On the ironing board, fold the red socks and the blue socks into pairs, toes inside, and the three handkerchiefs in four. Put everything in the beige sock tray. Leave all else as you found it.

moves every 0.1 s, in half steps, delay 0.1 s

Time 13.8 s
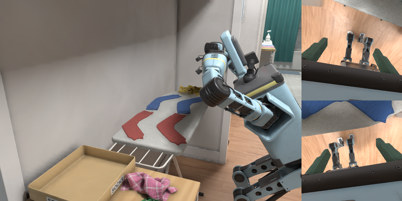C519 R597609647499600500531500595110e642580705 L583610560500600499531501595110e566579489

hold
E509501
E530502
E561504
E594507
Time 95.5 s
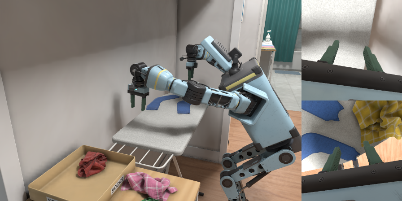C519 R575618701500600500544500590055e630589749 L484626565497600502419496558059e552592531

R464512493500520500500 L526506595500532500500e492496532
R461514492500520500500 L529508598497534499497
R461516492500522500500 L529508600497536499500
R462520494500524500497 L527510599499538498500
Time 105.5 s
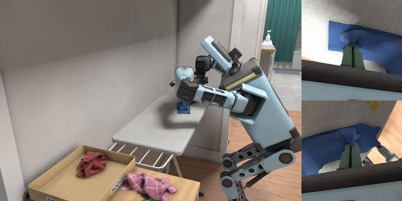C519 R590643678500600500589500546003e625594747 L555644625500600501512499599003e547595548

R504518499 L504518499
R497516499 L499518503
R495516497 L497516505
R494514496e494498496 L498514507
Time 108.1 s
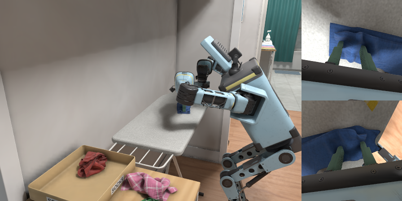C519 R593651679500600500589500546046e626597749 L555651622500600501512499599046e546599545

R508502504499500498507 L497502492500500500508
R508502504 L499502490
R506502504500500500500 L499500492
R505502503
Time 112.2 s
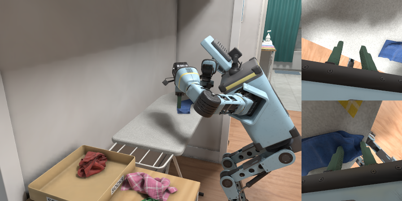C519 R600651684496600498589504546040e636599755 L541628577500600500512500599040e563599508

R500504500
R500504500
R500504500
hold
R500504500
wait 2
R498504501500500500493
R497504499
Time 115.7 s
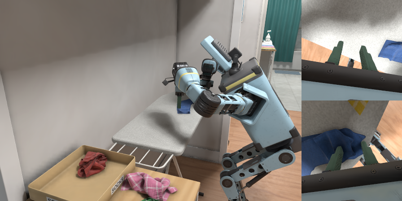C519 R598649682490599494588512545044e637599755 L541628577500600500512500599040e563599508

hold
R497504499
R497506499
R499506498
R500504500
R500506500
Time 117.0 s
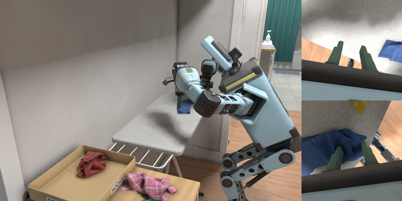C519 R597651682490599495588511545044e636600755 L541628577500600500512500599040e563599508

hold
R497504499501500502494
R495504497
R494504496498500501490
R492504496
R492502496498500501492
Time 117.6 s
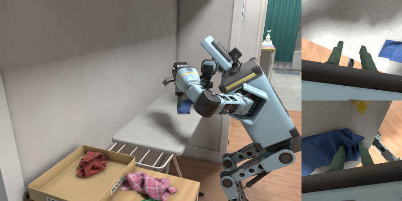C519 R597651681490599495588511545033e635600754 L541628577500600500512500599040e563599508

R492502496
R495502497500500500494
R495502497
R495500497500500500493
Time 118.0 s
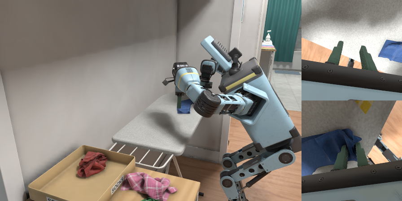C519 R595651681490599494588512545020e634600754 L541628577500600500512500599040e563599508

R492500496
R492502496500500500496
R495502497
R495502497500500500495
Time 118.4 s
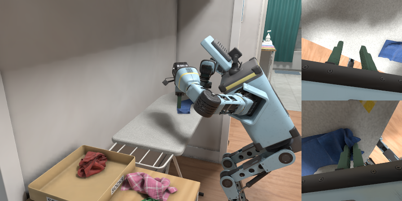C519 R594651680490599495588512545008e632600753 L541628577500600500512500599040e563599508

R492504496
hold
hold
hold
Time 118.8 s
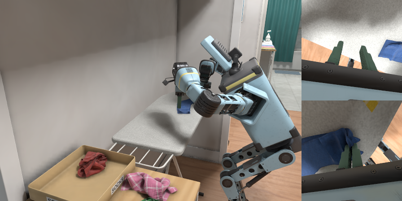C519 R593651679490599495589512545005e631600753 L541628577500600500512500599040e563598508

hold
R497496499
R494492496500498500500
R492488494501498497500
R492484494
R489480493501498497500
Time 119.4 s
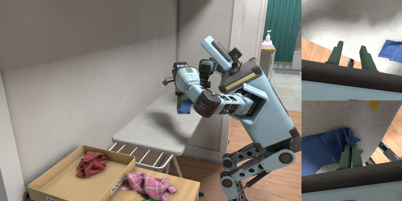C519 R592650679491599495588511546005e630599752 L541628577500600500512500599040e563599508

R489478491501498497500
R486474490504496494500
R483472487507494489500
R478472484509492484500
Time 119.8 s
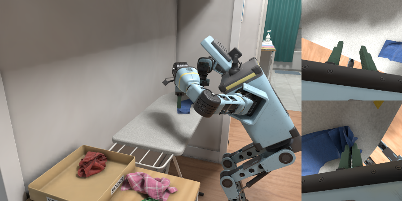C519 R590645677494600497588507547005e626596749 L541628577500600500512500599040e563599508

R473472484511490482500
R471476482514486478500
R470482479517486475500
R468488475518486473500e440474427
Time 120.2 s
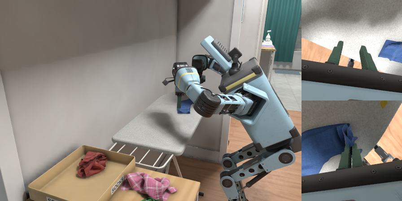C519 R584639673508600505584491554005e615592739 L541628577500600500512500599040e563598508

R468492473520484472500e447462419
R470498472521484474500e450468414
R471504470521484474500e452482413
R475508470520486477500e459486415
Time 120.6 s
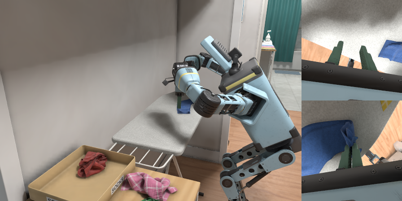C519 R577637667527594522573465559005e602585722 L541628577500600500512500599040e563599508

R476510472519486481500e467484416
R478512474516488484500e475484420
R482516477514490485500e480492429
R483518482511492490500e485498442
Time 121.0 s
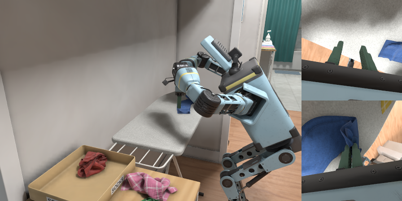C519 R571639661538584538560446560005e595582703 L541628577500600500512500599040e563598508

R487516485508494493500e488500453
R490514489506496494500e492502465
R491514492505498496500e492504471
R493514492503498497500e496500476
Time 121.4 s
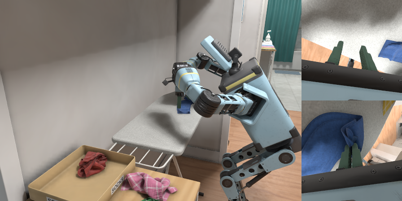C519 R569642658542579545554439558005e592582692 L541628577500600500512500599040e563599508

R496512493503498497500e496500476
R497508497e498502488
Re499502498
hold
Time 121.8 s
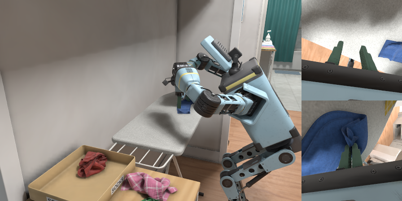C519 R567645657543577548551436557005e591583688 L541628577500600500512500599040e563599508

hold
hold
L500500500
R500500500500500500520
R499500498496500501500
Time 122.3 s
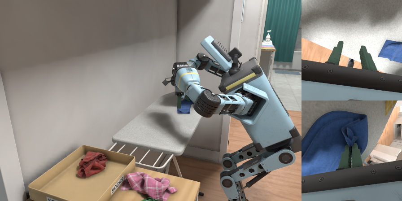C519 R567645657543577548551436557005e591583688 L541628577500600500512500599040e563598508

R497498497493500504500
R494498496492500507500
R494500494491500510500
R490502489484500514500
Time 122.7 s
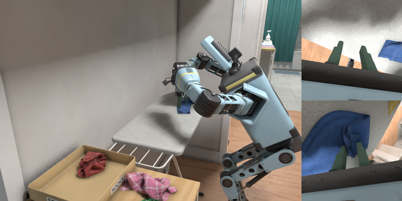C519 R566645656540581544554441560025e592582690 L541628577500600500512500599040e563598508

R485502482479500520500
R482502477477502520500
R479504475475502521500e510490524
R477504474475500521500
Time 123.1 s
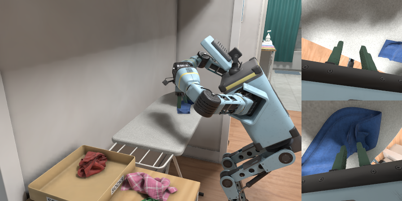C519 R563645652528591530561459568025e593580695 L541628577500600500512500599040e563598508

R477502476476500523500
R477502476475500521500
R479500475477500520500
R480494477477502520500
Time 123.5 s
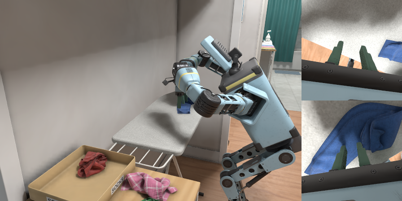C519 R558646646512598513565483574025e595579701 L541628577500600500512500599040e563599508

R481484481479500520500
R487470487484498514500
R496454495489496510506
R510442509495494504500e519486525
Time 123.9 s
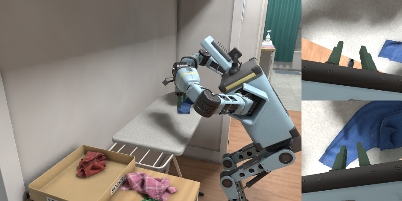C519 R554642643500600500566500575025e598579706 L541628577500600500512500599040e563599508

R519440525498492501500e519492532
R519460532500494500500
R516482535500496500500 L501502504
R513490540500496500500e515510537 L508508525502500499500
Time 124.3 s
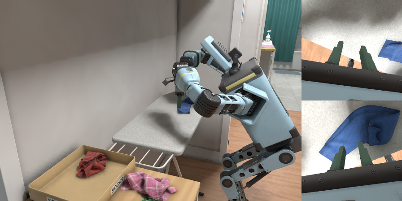C519 R558631648498600497562504578031e602576713 L541628577500600500512500599040e563599508

R515490545502496499505e512522542 L516512547504500499500
R519488555502496499500 L520514559504500501500
R522486566502494499506 L522516558504500501500
R527484575502492499500 L522516558506500498500
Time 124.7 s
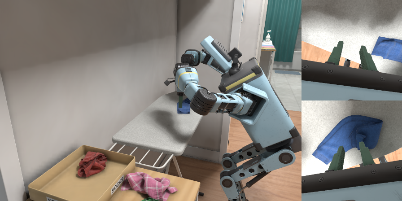C519 R562628659498600498560503580039e606579722 L544631587500600502512498599040e560598513

R529482581501492497503 L520516559506498498500
R529480587501494497500e555504557 L520516559504498501500
R532480588502492499503e558504554 L522516558504500501500
R531480587502492499500e560508552 L522516558506500498500
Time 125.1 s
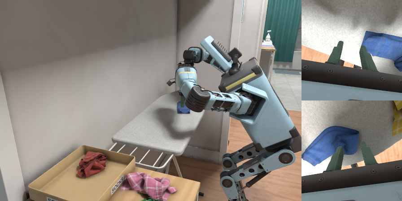C519 R568624677499600498555502584045e617581735 L549635600500600506512494599040e555597521

R530480583502492499500 L520516552506500498500
R528484577502494499500 L513524538e489498525
R523486568502494499504 L508530523504500501500e495504510
R519486557502494499500 L505532515504500501500
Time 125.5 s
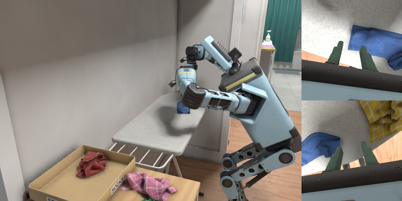C519 R575620695499600499550501587049e629583746 L553639610501600509512491599040e551597529

R516488547502496499500 L504534511504500499500
R513490540501498497500 L503534514504500499500
R511492532501498497500 L503530514
R506496519 L503518508
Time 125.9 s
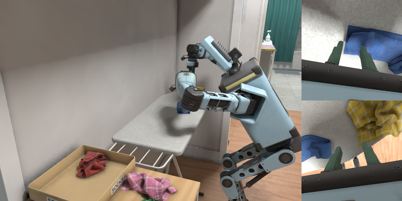C519 R578617705500600500547500588049e636586750 L553647613501599512511488599040e550600530

hold
R500500500500500500500
hold
L500502500
L500508500
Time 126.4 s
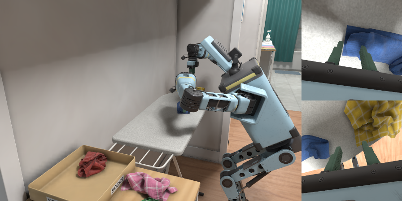C519 R579617707500600500547500588049e638586751 L554648614501599512511488599040e549601531

L500516500
L500514500
L500508500
L501504502
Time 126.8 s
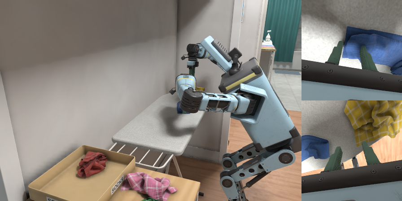C519 R579617707500600500547500588049e638586751 L554651614501599512511488599040e549603531

L501504502
L500506500
L500506500
L500506500
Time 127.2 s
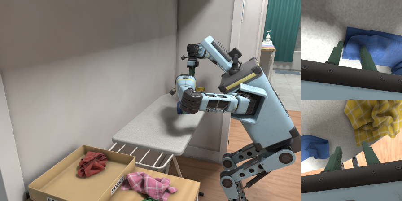C519 R579617707500600500547500588049e638586751 L554652614501599512511488599040e549603531

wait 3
L501506502502500499500
hold
hold
L499506503502500499495
R500500500 L499504504
L501504508502500499494
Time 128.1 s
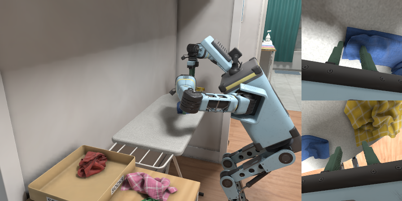C519 R579617707500600500547500588049e638586751 L554652614502599512511488599036e549604531

L501504508
L501502508501500502494
L501502508
L500502506500500500494
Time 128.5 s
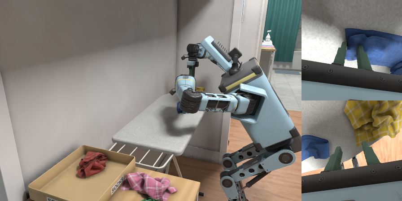C519 R579617707500600500547500588049e638586751 L554652615501599512511488599024e549603532

L500504506
L500504506500500500494
L501504508
L500504506500500500496
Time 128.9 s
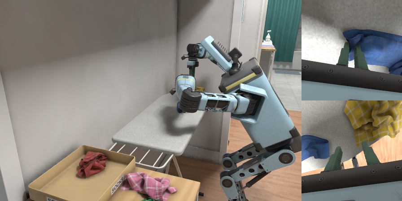C519 R579617707500600500547500588049e638586751 L554652617501599512511488599013e548603534

L500504506
L500504506499500498495
L500504506
L501504504
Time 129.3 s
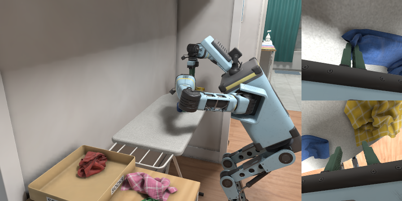C519 R579617707500600500547500588049e638586751 L554652618501599512512488599005e548603535

L501504504
hold
hold
hold
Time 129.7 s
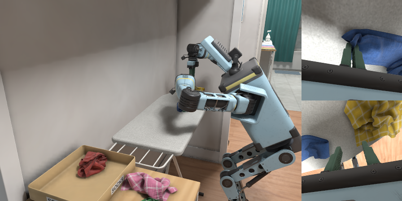C519 R579617707500600500547500588049e638586751 L554652619502599512511488599005e548603535

Le496510501
Le495528504
Re504494499 Le493542504
Le494544506
